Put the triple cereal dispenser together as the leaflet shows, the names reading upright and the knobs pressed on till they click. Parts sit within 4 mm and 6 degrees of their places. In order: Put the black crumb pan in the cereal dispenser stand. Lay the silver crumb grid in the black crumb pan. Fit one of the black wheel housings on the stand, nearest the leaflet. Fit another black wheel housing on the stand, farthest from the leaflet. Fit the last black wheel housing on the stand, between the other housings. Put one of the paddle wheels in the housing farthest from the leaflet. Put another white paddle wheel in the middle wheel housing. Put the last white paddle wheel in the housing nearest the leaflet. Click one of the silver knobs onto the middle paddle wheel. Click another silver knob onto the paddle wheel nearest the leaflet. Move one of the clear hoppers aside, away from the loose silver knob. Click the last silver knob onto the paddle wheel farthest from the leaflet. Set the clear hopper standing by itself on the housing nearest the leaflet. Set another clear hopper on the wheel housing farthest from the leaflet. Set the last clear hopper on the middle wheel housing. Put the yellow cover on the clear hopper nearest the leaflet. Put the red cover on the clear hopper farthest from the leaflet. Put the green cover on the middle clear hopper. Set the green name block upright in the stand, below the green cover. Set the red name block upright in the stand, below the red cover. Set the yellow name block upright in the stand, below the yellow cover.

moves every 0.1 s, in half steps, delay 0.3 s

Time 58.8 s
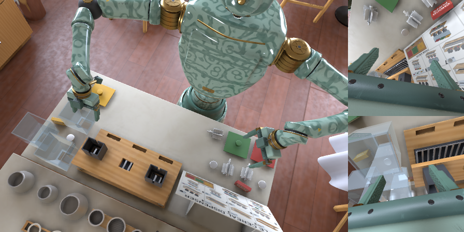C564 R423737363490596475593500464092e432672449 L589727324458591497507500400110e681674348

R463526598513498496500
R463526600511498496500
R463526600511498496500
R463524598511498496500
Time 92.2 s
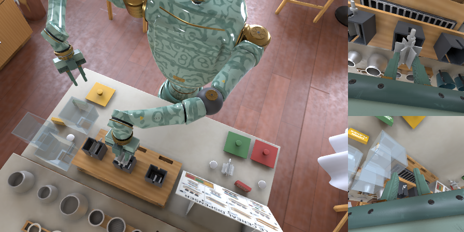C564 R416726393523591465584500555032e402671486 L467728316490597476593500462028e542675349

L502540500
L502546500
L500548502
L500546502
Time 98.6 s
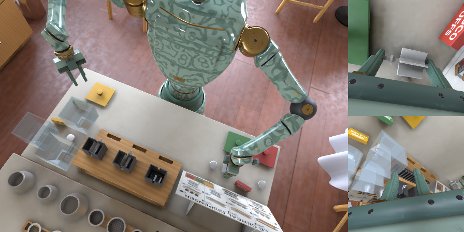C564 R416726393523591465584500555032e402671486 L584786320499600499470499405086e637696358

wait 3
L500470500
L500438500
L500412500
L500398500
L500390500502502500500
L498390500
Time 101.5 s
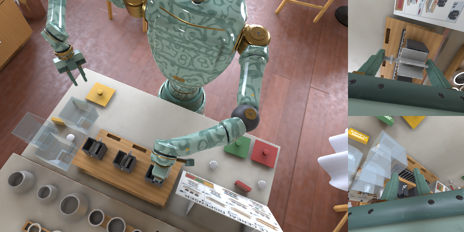C564 R416726393523591465584500555032e402671486 L504730306501600501463501407086e569678337

hold
hold
L500506498498500502500
L499510496495500503500
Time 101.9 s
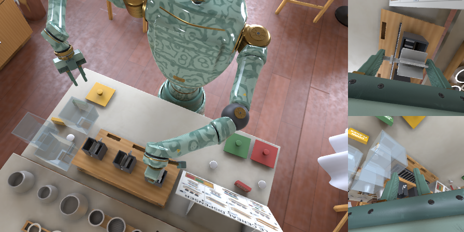C564 R416726393523591465584500555032e402671486 L500734305500600500463500407086e564680339

L500508498497498504500
hold
L502506502
L500516500
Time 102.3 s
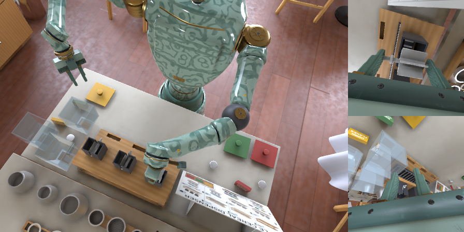C564 R416726393523591465584500555032e402671486 L500735305499600498463498407086e565681339

L500528500
L500536502
L502546502
L502552500
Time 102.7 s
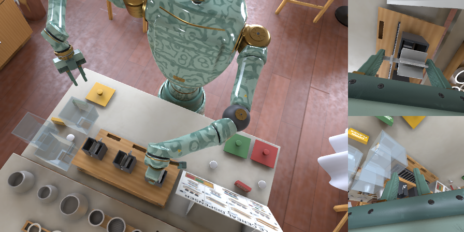C564 R416726393523591465584500555032e402671486 L500737305498600498463498407086e566682339

L502550500
L500542502
L500524502
hold
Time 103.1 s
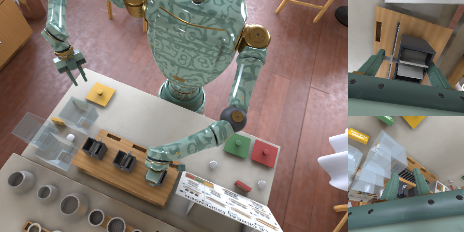C564 R416726393523591465584500555032e402671486 L500747305498600498463498407086e565688340

hold
hold
L502504500500500500517
hold
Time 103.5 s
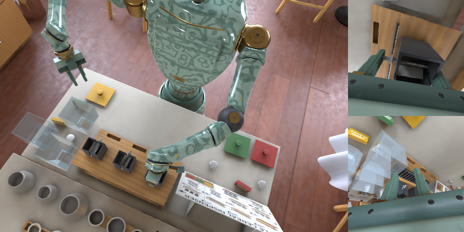C564 R416726393523591465584500555032e402671486 L500753305498600498463498407086e564691341

hold
hold
hold
hold
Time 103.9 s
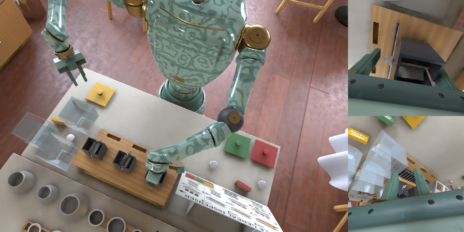C564 R416726393523591465584500555032e402671486 L500754305498600498463498407103e564691341

L500498500
hold
hold
hold
L502470500
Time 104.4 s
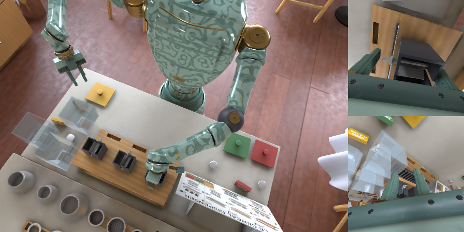C564 R416726393523591465584500555032e402671486 L500753305498600498463498407103e564691341

L502438500
L502414500500496500500
L504406503500490502460e516444486
L519428505501472506460
L539460510502452510471
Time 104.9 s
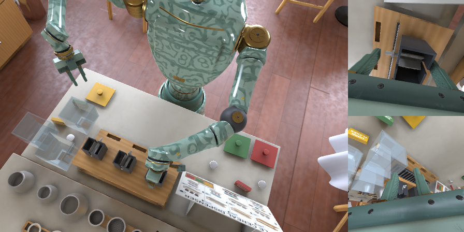C564 R416726393523591465584500555032e402671486 L500745305498600498464497407103e565688340

L551488514504438515500
L553502514506432515500
L553510514508430515500
L550514516510428518500
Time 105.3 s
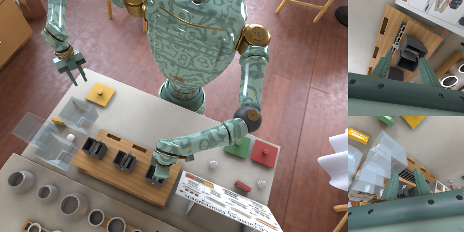C564 R416726393523591465584500555032e402671486 L506732306492600497490496401057e574679336

L550516516512430518500
L553516514513430518500
L551516514516432516500
L551518514518432517500
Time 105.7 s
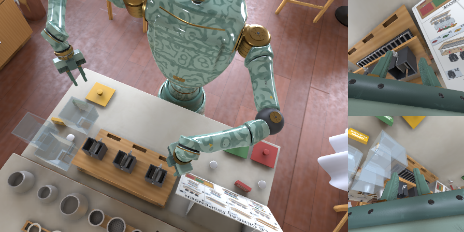C564 R416726393523591465584500555032e402671486 L517734309481598496542504409057e593680336

L551518514519432519500
L550516516521434519500
L548514515522434517500
L549514513524436518500
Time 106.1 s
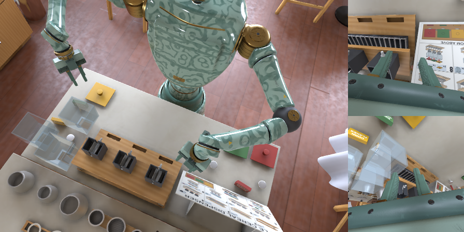C564 R416726393523591465584500555032e402671486 L528738312470595495580522444057e610682339

L549516513528436518500
L551516514528436518500
L550516516530438519500
L548518515531438521500
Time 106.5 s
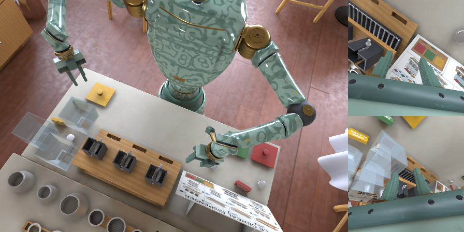C564 R416726393523591465584500555032e402671486 L539741315460591494592540494057e625684346

L549520513532438519500
L549520513534440519500
L547522513536442519500
L544526515538444520500
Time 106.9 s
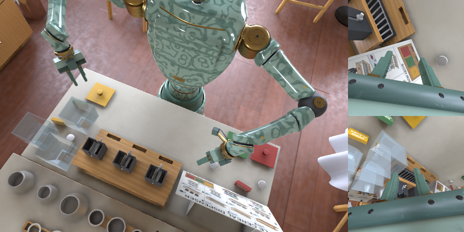C564 R416726393523591465584500555032e402671486 L549745318450586492575548546057e638684355

L542530514540444520500
L539534512541444520500
L531544509543446521500
L521554507541450520500
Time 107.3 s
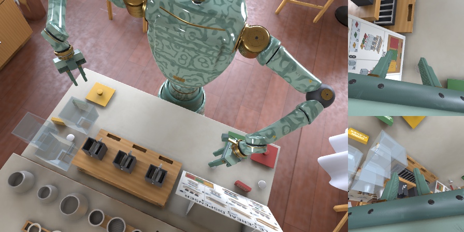C564 R416726393523591465584500555032e402671486 L559751321441580491538537584057e647683364

L512570504536458517500
L504582503527470512500e480536485
L500574502513484506500e478536485
L500556500e483528489
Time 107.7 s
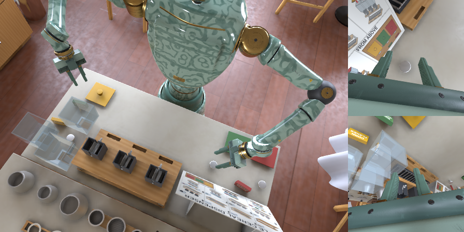C564 R416726393523591465584500555032e402671486 L565761323432573491497509599057e650684368

L502530502e491516495
Le498504500
hold
hold
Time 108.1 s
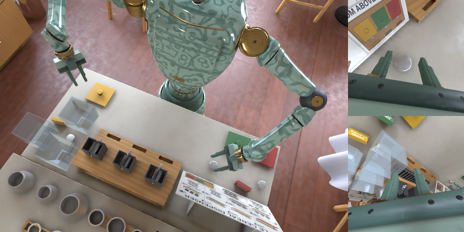C564 R416726393523591465584500555032e402671486 L565776322430570490486500599057e646691366

hold
hold
L500498500
hold
L500498500
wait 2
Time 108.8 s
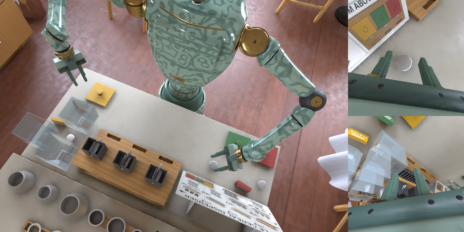C564 R416726393523591465584500555032e402671486 L565776322430571490486500599057e646692365

L500518500
L498534500
L496536499500500502500
L496532499
L498520500
